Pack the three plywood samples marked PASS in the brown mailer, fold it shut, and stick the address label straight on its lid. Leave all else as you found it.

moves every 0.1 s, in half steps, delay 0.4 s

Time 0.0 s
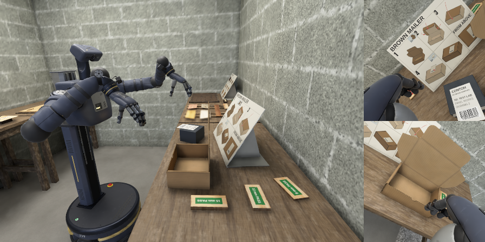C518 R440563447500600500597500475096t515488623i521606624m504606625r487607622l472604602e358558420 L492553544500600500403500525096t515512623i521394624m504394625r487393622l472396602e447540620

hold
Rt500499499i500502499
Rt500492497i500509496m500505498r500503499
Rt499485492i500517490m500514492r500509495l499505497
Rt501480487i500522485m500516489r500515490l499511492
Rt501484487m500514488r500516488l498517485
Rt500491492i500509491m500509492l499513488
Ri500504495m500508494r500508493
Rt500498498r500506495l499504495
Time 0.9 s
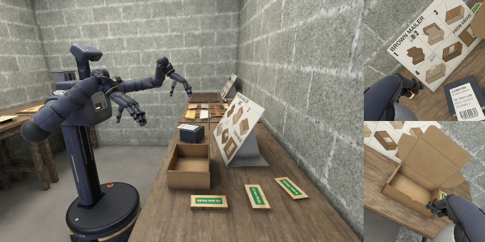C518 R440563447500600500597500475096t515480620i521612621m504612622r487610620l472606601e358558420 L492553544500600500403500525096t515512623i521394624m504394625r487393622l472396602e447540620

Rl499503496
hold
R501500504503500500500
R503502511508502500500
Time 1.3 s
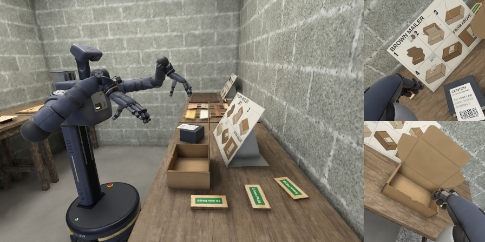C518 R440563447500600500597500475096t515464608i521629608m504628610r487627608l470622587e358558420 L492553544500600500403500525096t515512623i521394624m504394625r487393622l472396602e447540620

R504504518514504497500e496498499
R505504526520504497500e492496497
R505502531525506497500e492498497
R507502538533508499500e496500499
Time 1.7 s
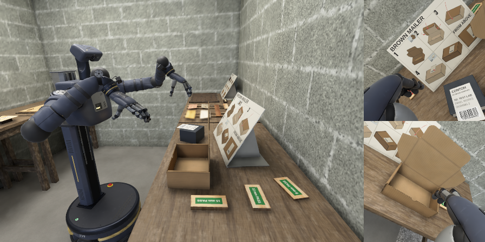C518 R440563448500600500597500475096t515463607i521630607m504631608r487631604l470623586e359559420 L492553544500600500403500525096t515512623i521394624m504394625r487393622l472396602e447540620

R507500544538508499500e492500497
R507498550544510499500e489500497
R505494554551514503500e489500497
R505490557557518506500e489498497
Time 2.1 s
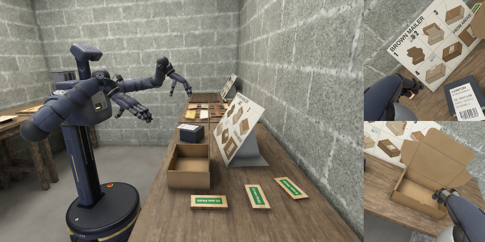C518 R442563454502599515596503472096t516463606i521630607m504631608r487631604l470623586e358558420 L492553544500600500403500525096t515512623i521394624m504394625r487393622l472396602e447540620

R504484558562520509500e489500497
R504476558569522513500e490502498
R505468554575524519500e490498498
R507460550579528523500e486496497
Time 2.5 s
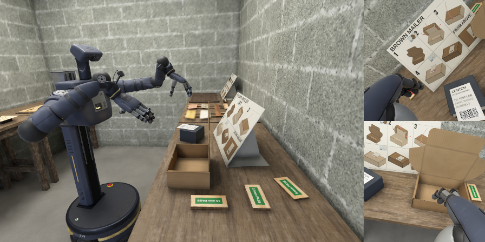C518 R443563466504588547593514466096t516463606i521630607m504631608r487631604l469624585e356558419 L492553544500600500403500525096t515512623i521394624m504394625r487393622l472396602e447540620

R507454541583530531500e486498497
R510448530589532536500e482496496
R517446517591532542500e482494496
R521444502596532549500e487498498
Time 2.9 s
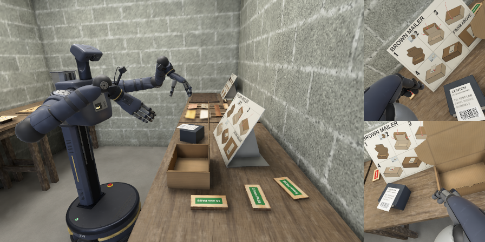C518 R444557479507560580586537464096t516463607i521630607m504631608r487631604l469624585e354558419 L492553544500600500403500525096t515512623i521394624m504394625r487393622l472396602e447540620

R527448488598532555500e483500497
R531454472603532559500e483496497
R536462457604532563500e483496497
R537474444605530565500e483496497
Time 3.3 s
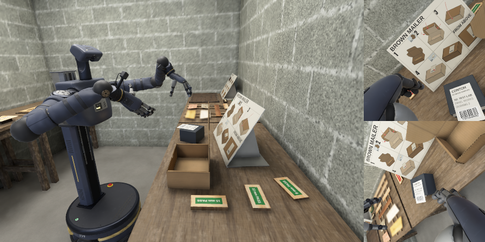C518 R448543488525495597561579489096t516463607i521630607m504631608r487631604l469624585e351557418 L492553544500600500403500525096t515512623i521394624m504394625r487393622l472396602e447540620

R537486435611528565500e484498498
R538498433617528565500e484498498
R535508435618528564500
R529518444614528556500
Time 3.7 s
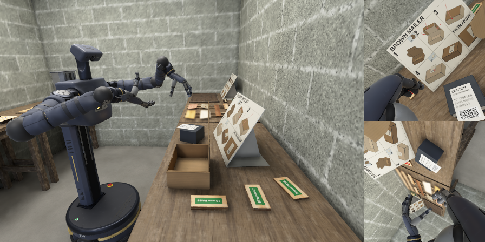C518 R456530481560448561525585547096t516463607i521630607m504631608r487631604l469624585e347556417 L492553544500600500403500525096t515512623i521394624m504394625r487393622l472396602e447540620

R520526458604528549500
R512538475596526546500
R504546484587526543500
R496556493580526542500
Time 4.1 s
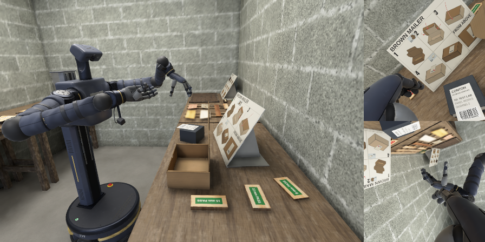C518 R466530463592462499512525596096t516463607i521630607m504631608r487631604l469624585e344555417 L492553544500600500403500525096t515512623i521394624m504394625r487393622l472396602e447540620

R489566497576528543500e501498499
R480574503570528546500
R472576505563528545500
R463578511557530544500
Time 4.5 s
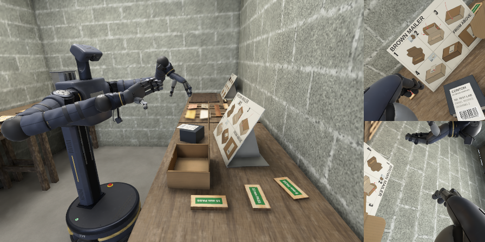C518 R469540455594512467535460585096t516463607i521630607m504631608r487631604l469624585e344555417 L492553544500600500403500525096t515512623i521394624m504394625r487393622l472396602e447540620

R457576514550530543500
R452572516543528541500e503494500
R447566518539528540500e503494500
R446560516534528537500e503496500
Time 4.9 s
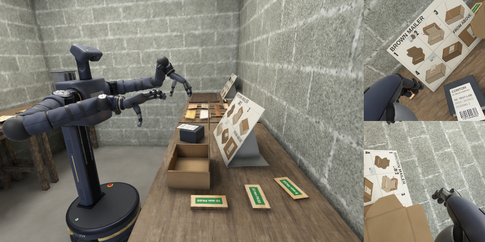C518 R464558455574560469567441545096t516463607i521630607m504631608r487631604l469624585e345555417 L492553544500600500403500525096t515512623i521394624m504394625r487393622l472396602e447540620

R446554516526526536500
R448546515521522533500
R450540515518520530500
R455532511514518526500
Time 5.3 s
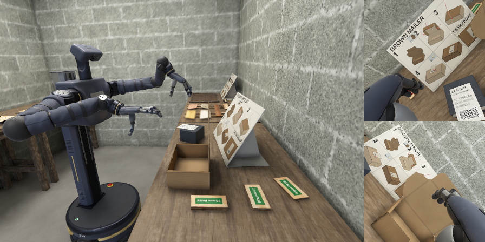C518 R453575459544588482590456507096t516463607i521630607m504631608r487631604l469624585e345555417 L492553544500600500403500525096t515512623i521394624m504394625r487393622l472396602e447540620

R460524511511516523500
R466520508507512518500
R474514505504508516500
R482510504503506511500
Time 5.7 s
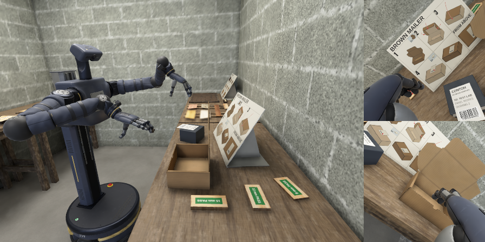C518 R440587463519598494597481484096t516463607i521630607m504631608r487631604l469624585e346555417 L492553544500600500403500525096t515512623i521394624m504394625r487393622l472396602e447540620

R491504503501504504500
R496502501
hold
hold
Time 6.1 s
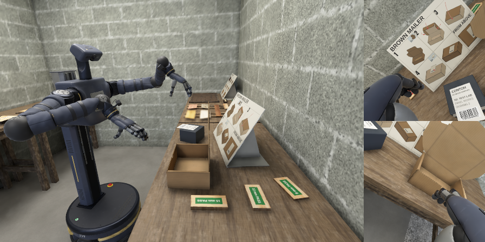C518 R431592465504600499596496474096t516463607i521630607m504631608r487631604l469624585e346556417 L492553544500600500403500525096t515512623i521394624m504394625r487393622l472396602e447540620

hold
L500490500
L500476500
L499456501
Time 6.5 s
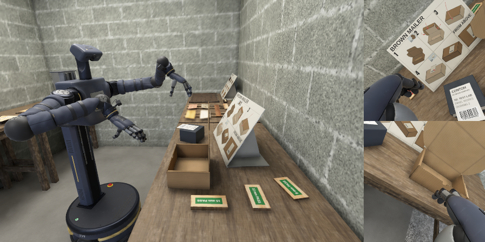C518 R430592465502600500596498472096t516463607i521630607m504631608r487631604l469624585e346556417 L492553544500600500403500525096t515512623i521394624m504394625r487393622l472396602e447540620

L499440501
L499434499
L499436499
L500452500
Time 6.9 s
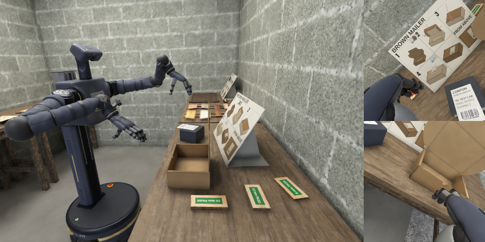C518 R430592465502600499596498472096t516463607i521630607m504631608r487631604l469624585e346556417 L492550544500600500403500525096t515512623i521394624m504394625r487393622l472396602e447538620

L500470500
hold
L500496500
L500500500
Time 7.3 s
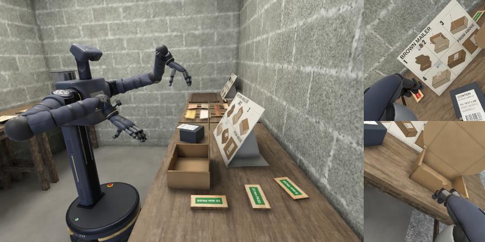C518 R430592465502600499596498472096t516463607i521630607m504631608r487631604l469624585e346556417 L492536544500600500403500525096t515512623i521394624m504394625r487393622l472396602e447531616

hold
hold
B500500494
B500500484
B500500472
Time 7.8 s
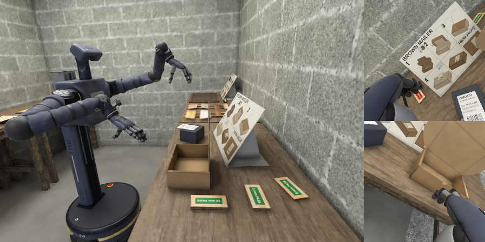C518 R430592465502600499596498472096t516463607i521630607m504631608r487631604l469624585e346556417 L492533544500600500403500525096t515512623i521394624m504394625r487393622l472396602e446528614

R497500497 B500500462
L499498496 B500500452
B500500444
R499500499 L499500499 B500500437
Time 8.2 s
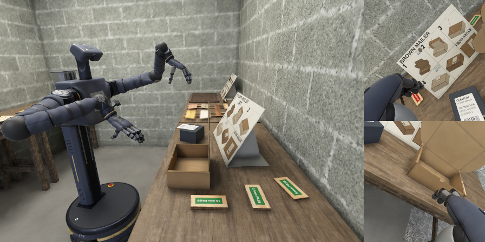C518 R427592463502600499595498469096t516463607i521630607m504631608r487631604l469624585e343556417 L492533540500600500404500528096t515512623i521394624m504394625r487393622l472396602e447528612

L499500499 B500500431
B500500427
B500500425
B500500424
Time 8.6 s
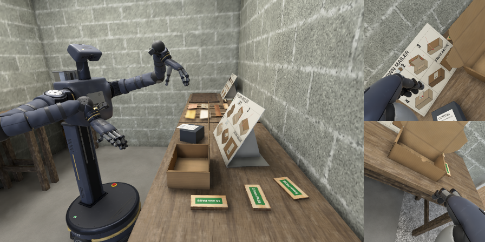C518 R411592449502600499589498455096t516463607i521630607m504631608r487631604l469624585e323556417 L487533515500600500410500543096t515512623i521394624m504394625r487393622l472396602e454528595

R499498501 L499500501 B500500424
B500500427
B500500431
B500500437
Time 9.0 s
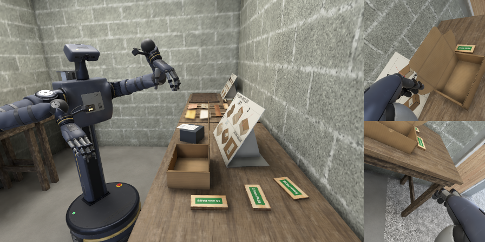C518 R384592435502600499576498436096t516463607i521630607m504631608r487631604l469624585e292555423 L473533481500600500422500562096t515512623i521394624m504394625r487393622l472396602e459528568

B500500444
B500500453
R503500500 B500500462
L503498503 B500500472
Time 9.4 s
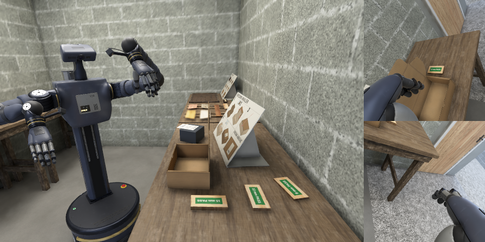C518 R355592427501600498560498420096t516463607i521630607m504631608r487631604l469624585e263555437 L453533452500600500437500578096t515512623i521394624m504394625r487393622l472396602e458528540

B500500483
R504500501 L504500504
B505500500
B512500501
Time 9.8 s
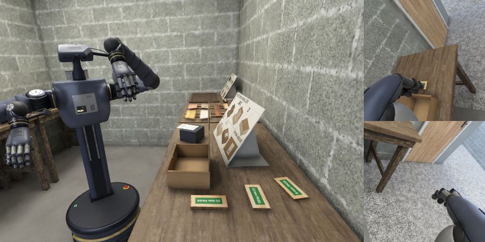C518 R339592425501600498550498413096t516463607i521630607m504631608r487631604l469624585e245555449 L438533438500600500448500585096t515512623i521394624m504394625r487393622l472396602e454528521

B520500501
B527500501
B534500500
B541500500
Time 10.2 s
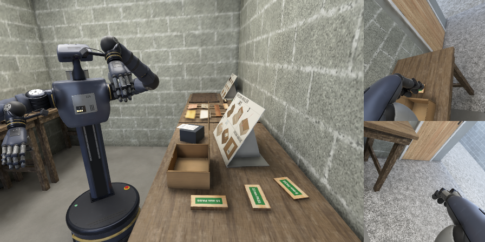C518 R336592424501600498547498412096t516463607i521630607m504631608r487631604l469624585e243556451 L436533435500600500450500587096t515512623i521394624m504394625r487393622l472396602e454528517

B547500500
B553500500
L501502496 B558500500
B562500500
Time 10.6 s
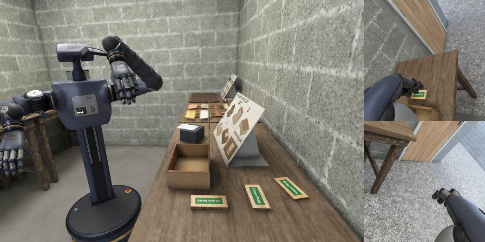C518 R343592413501600498547498412096t516463607i521630607m504631608r487631604l469624585e249556441 L442533423500600500450500587096t515512623i521394624m504394625r487393622l472396602e460528507

B565500500
B567500500
B569500500
B570500500
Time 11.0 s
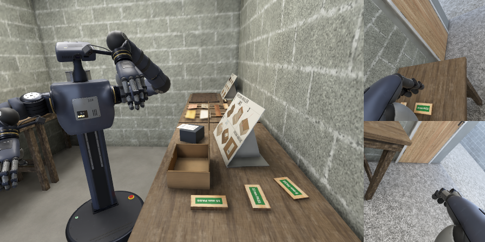C518 R353592394501600498547498412096t516463607i521630607m504631608r487631604l469624585e260556420 L453533405500600500450500587096t515512623i521394624m504394625r487393622l472396602e471528487

B569500499
B568500499
R499498501 B566500500
B563500500
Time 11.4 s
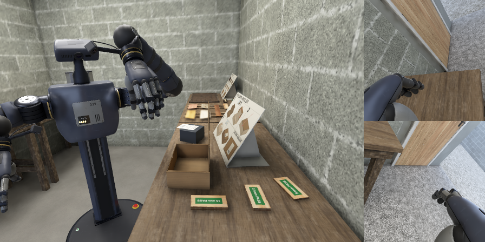C518 R368592368501600498547498412096t516463607i521630607m504631608r487631604l469624585e275556394 L468533379500600500450500587096t515512623i521394624m504394625r487393622l472396602e486528461

B560500500
B555500500
B550500500
B544500500
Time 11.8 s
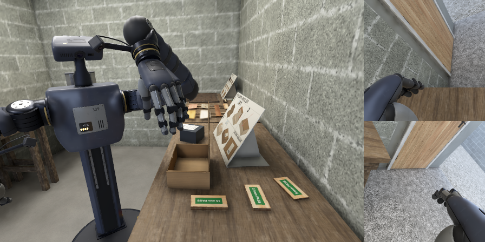C518 R385592339501600498547498412096t516463607i521630607m504631608r487631604l469624585e290556368 L484533349500600500450500587096t515512623i521394624m504394625r487393622l472396602e501528435

B537500500
B530500500
R499498504500500500500 B523500500
B516500500
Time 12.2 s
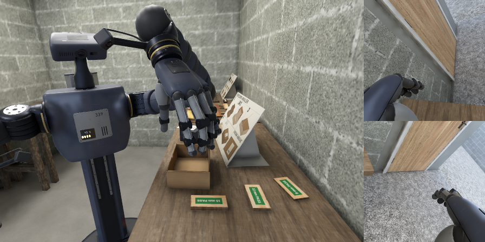C518 R397592318501600498547498412096t516463607i521630607m504631608r487631604l469624585e302556347 L496533328500600500450500587096t515512623i521394624m504394625r487393622l472396602e513528413

B508500500
B502500502
B499500509
B499500519
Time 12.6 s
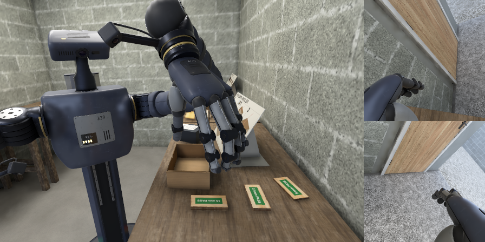C518 R403592307501600499547498412096t516463607i521630607m504631608r487631604l469624585e309556334 L503533317500600500450500587096t515512623i521394624m504394625r487393622l472396602e520528401

R503500500 L504500501 B500500529
B500500538
B500500546
B500500553
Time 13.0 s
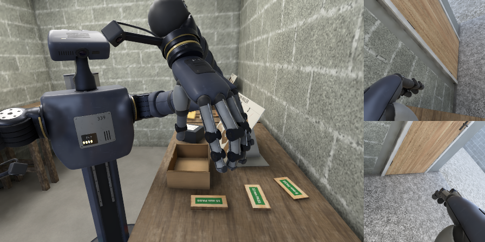C518 R405592307501600498549498413096t516463607i521630607m504631608r487631604l469624585e311556332 L505533319500600500449500586096t515512623i521394624m504394625r487393622l472396602e522528400

R500498503 L500498503 B500500560
L501500504 B500500566
R503500500 B500500570
B500500574
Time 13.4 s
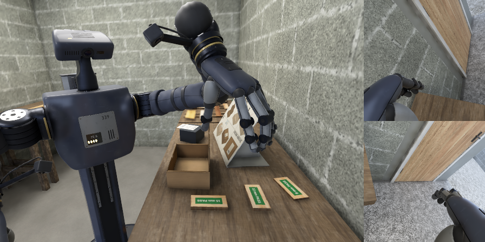C518 R422592308501600499559498419096t516463607i521630607m504631608r487631604l469624585e324556322 L520533332500600500438500579096t515512623i521394624m504394625r487393622l472396602e525528414

B500500577
R500498503 B500500578
B500500579
B500500579
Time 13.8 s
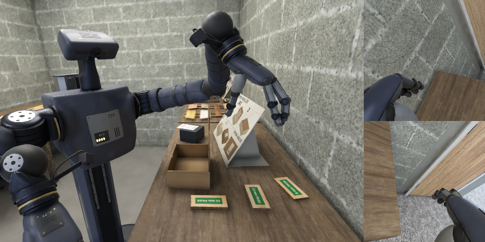C518 R449592315501600499575498433096t516463607i521630607m504631608r487631604l469624585e349556309 L539533359500600500423500564096t515512623i521394624m504394625r487393622l472396602e528528439

B500500577
B500500573
R499500499 B500500569
B500500565
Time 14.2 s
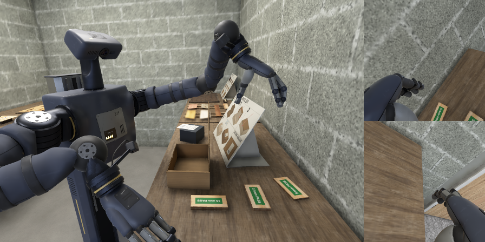C518 R478592330502600499588498453096t516463607i521630607m504631608r487631604l469624585e383556300 L554533395500600500410500544096t515512623i521394624m504394625r487393622l472396602e524529469

B500500559
B500500551
B500500543
R499500499 L500498497 B500500536
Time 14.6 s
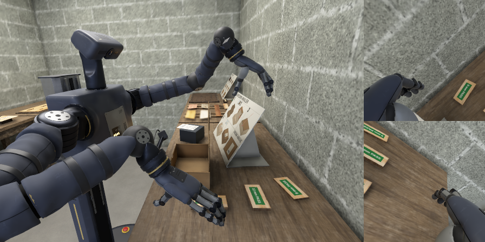C518 R501592349502600500597498474096t516463607i521630607m504631608r487631604l469624585e415556299 L560533430500600500403500523096t515512623i521394624m504394625r487393622l472396602e514529496

R497500497 B500500527
L500500497 B500500518
L499500496 B500500508
R499500499
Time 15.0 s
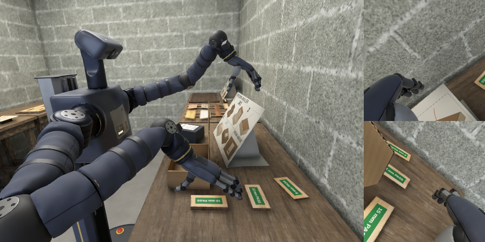C518 R513592365502600500599498489096t516463607i521630607m504631608r487631604l469624585e438556302 L560533454500600500400500508096t515512623i521394624m504394625r487393622l472396602e503529514

hold
hold
hold
R500506506t500502501i500498502m500498502r500498502l501498503
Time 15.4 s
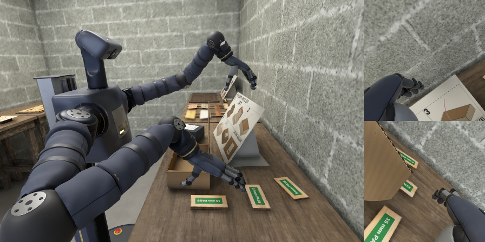C518 R516592370502600500600498494096t516463607i521630607m504631608r487631604l469624585e445556305 L559533461500600500400500503096t515512623i521394624m504394625r487393622l472396602e499528519

R500514511t500505505i500495505m500494505r500495505l502496504
R498528521i500495505
R497540528t499504504i500496503r500496503
R498550535t500502500i500497501
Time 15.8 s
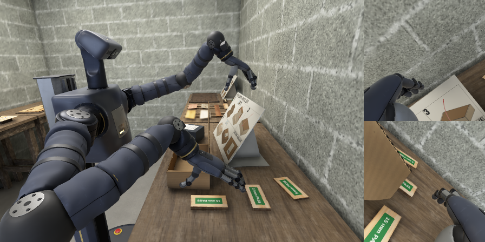C518 R516592370502600500600498494096t516463607i521630607m504631608r487631604l469624585e445556305 L559533461500600500400500503096t515512623i521394624m504394625r487393622l472396602e499528519

R498556538t500501500i500499500
R498554535i500499501m500499501
R498548530t500504503i500497502m500498501
R500542523t500508505i500494503m500496501 L499500501
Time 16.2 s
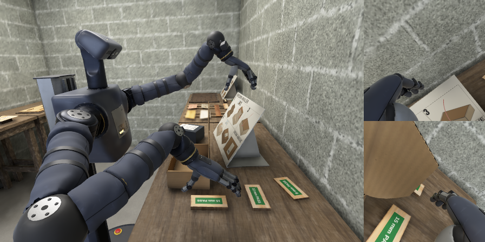C518 R516600375502600500600498494096t515469612i521624612m504625613r487625609l471620589e448559306 L559533460500600500400500503096t515512623i521394624m504394625r487393622l472396602e499528519

R501538516t500501501i500497502m500496503r500496503l500500501
R501528510t500505504i500491507m500490508r500488509l501493507
R500518506t500507505m500490508l501492508
R500510503t500508505i500489507m500488507r500488508l501490509
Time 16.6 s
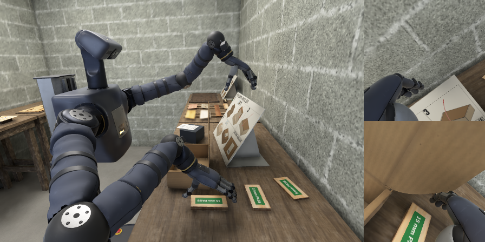C518 R515611382502600500600498494096t515471613i521621614m504623614r487625609l471620589e454566310 L559533460500600500400500503096t515512623i521394624m504394625r487393622l472396602e499528519

Rt500504502i500498501m500494503r500494503l500489508
Rt500497498i500497501m500500499r500494503
Rt500501499i500495501m500500499r500498500l500496503
Rt499508502i500493503m500498500r500499500
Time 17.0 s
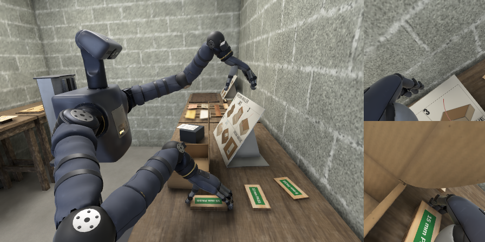C518 R516617384502600500600498494096t515477618i521614620m504613622r487614618l472613596e455570312 L559533461500600500400500503096t515512623i521394624m504394625r487393622l472396602e499528519

R499500499t500511504m500497501
Rt500511504i500491504m501493503l500499501
Ri500488504l500498501 L501500499
R500500500t498508502i500487505m500492502
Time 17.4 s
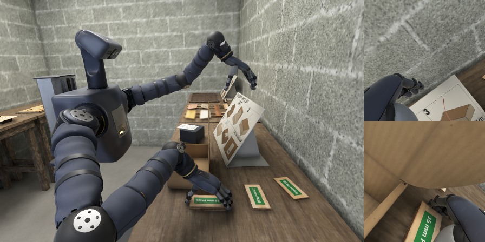C518 R516617385502600500600498494096t516476617i521611621m504612622r487610620l472604602e455570312 L559533461500600500400500503096t515512623i521394624m504394625r487393622l472396602e499528519

R500488494
R497472489
R492450480500498503500e487464484
R485436476500494506500 L497498500
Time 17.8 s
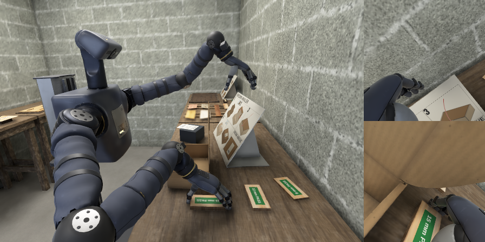C518 R516617384502600500600498494096t517481619i521613621m504611623r487611619l472602604e455570312 L559533461500600500400500503096t515512623i521394624m504394625r487393622l472396602e499528519

R471440476497484511500
R455450480496476516500
R449454480496472518500t497508502m501493501r501497501
R448456481496470521500
